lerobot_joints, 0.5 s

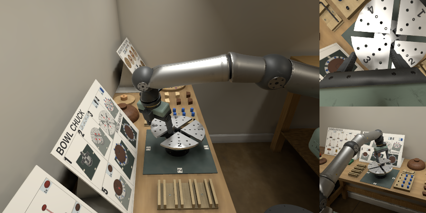R joints -3 68 -19 33 2 89 120, 725 -83 114, -18 -25 -95, -81 58 0, 86. Torso joints 498. Base. Camera 715 541 556, 1 -87 -50, -100 0 -2
{"j1.pos": -3.1, "j2.pos": 68.1, "j3.pos": -19.0, "j4.pos": 33.3, "j5.pos": 2.3, "j6.pos": 89.1, "j7.pos": 119.7, "grip.pos": 78, "t1.pos": 497.8, "forward.pos": 0.0, "left.pos": 0.0, "turn_left.pos": 0.0}

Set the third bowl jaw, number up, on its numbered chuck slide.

{"j1.pos": -3.1, "j2.pos": 69.8, "j3.pos": -19.2, "j4.pos": 31.8, "j5.pos": 1.9, "j6.pos": 89.7, "j7.pos": 119.6, "grip.pos": 65, "t1.pos": 497.9, "forward.pos": 0.1, "left.pos": 0.1, "turn_left.pos": 0.0}
